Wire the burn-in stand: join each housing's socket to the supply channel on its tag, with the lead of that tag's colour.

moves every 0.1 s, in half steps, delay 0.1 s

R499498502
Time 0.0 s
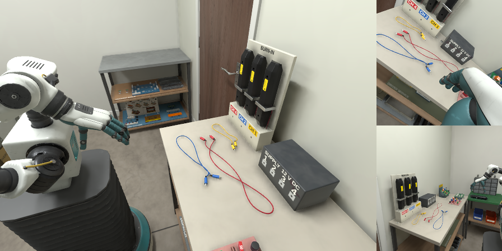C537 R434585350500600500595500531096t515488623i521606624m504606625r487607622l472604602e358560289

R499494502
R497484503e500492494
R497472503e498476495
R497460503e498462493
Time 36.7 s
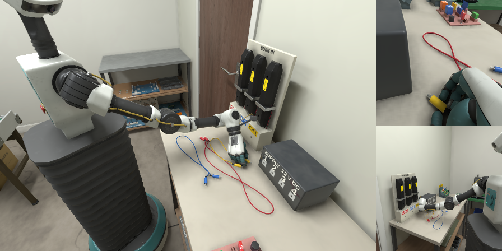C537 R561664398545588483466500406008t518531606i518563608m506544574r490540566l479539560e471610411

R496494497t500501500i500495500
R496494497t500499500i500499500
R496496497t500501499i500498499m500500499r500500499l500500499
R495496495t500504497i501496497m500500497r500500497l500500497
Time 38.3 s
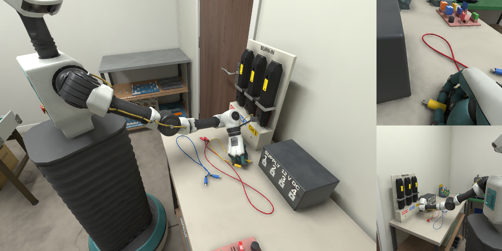C537 R561664397545588483466500406001t517535605i520557608m507544563r491541557l479541552e471611409

R496460501504492499500
R493446507508482497500
R490442517510474497500r500502500
R488448534510468497500
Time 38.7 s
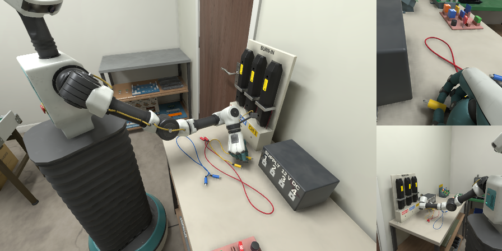C537 R561657397546588489471503404002t517535605i520557608m507545562r490541556l478542551e468616405

R488454548510466497500
R487466558512466496500
R488476562512466496500
R490486564512466498500
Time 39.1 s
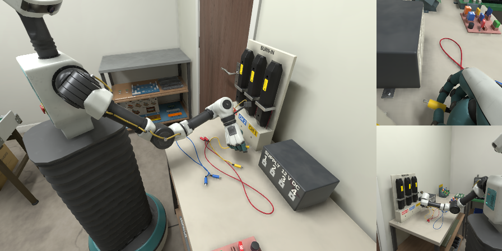C537 R559649407549587506494510401002t517535605i520557608m507545562r490543556l478542551e464622400

R496492561510466499500
R504504550510470497500
R511516537508474497500
R515524522506482497500t503506498i501492495
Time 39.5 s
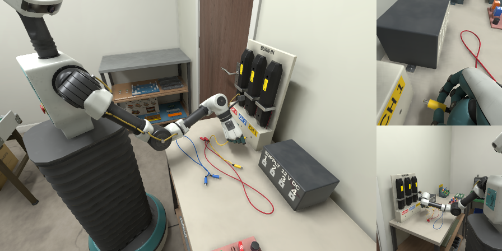C537 R558648420546585524517517403002t517535605i520557608m507545562r490543556l478542551e460624401

R513524510504490499500
R509514505504496499500
hold
hold
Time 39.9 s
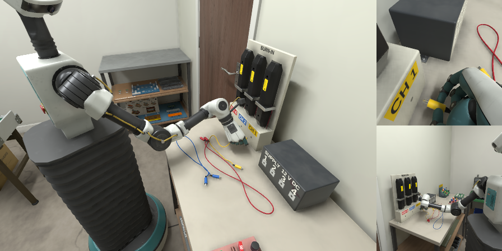C537 R561653423544584531526520406002t518534606i520557608m507545562r490543556l478542551e460624401

hold
R496496499
R498496500
R505496505498500502500
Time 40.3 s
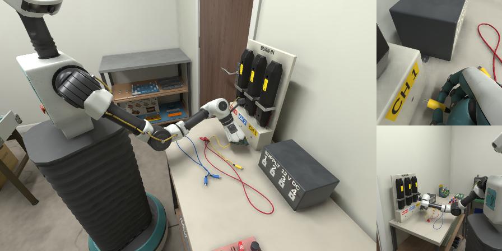C537 R561653423545584531526521406002t518534606i520557608m507545562r490543556l478542551e460624401

R511494509497502506500
R511494511497504506500
R509494507499504504500
hold
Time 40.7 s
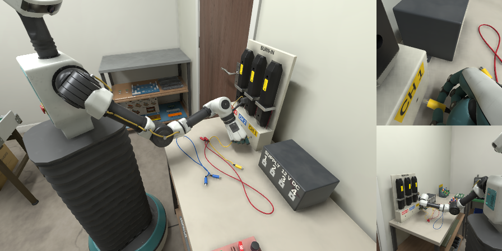C537 R563653424542586529524520405002t518534606i520557608m507545562r490543556l478542551e463621404

R500494498500500500500
R496496499
hold
hold
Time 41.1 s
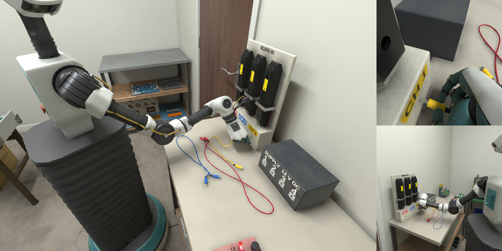C537 R564652425542586529523520405002t518534606i520557608m507545562r490543556l478542551e464620405

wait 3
R500496502
R504496503
R506494503
R506494501
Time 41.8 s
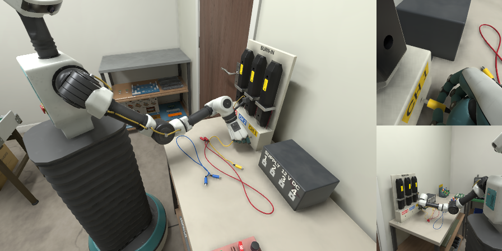C537 R565653425542586529524520405002t518534606i520557608m507545562r490543556l478542551e464620406

R504494501
R506492501500500500500
hold
R498496500
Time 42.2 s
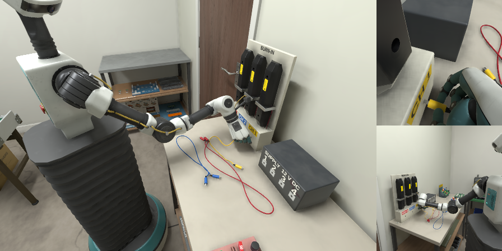C537 R566652425541586529523520405002t518535606i520557608m507545562r490543556l478542551e465618407

hold
hold
hold
hold
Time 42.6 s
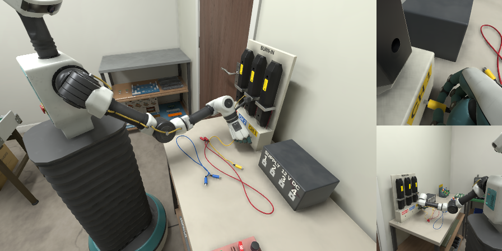C537 R566653425541586529523520405002t518535606i520557608m507545562r490543556l478542551e465619407

hold
hold
Rt504511496i502486491m500500501l500500501
R498494500t504517491i503482486
R500494500500498500500t505518491
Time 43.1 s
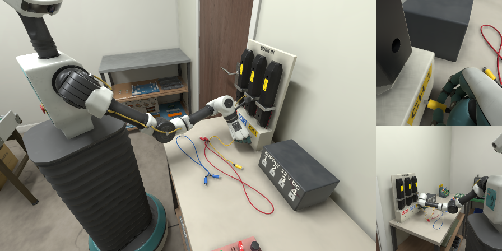C537 R566652425542586529523520405002t518534606i518557608m507545563r490543556l478542551e465619407

R502494502t504519490i504481486
R504494503l501500499
R507492505m500500499
R509492505
